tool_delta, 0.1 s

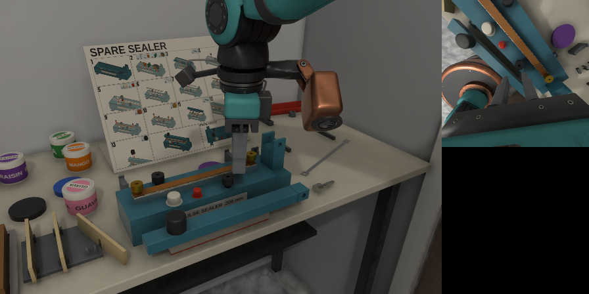R 30 270 492, 0 100 0, 1 0 100, 27. Camera 379, 0 45 89, 100 0 0

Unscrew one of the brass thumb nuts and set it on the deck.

R484544498500500555500
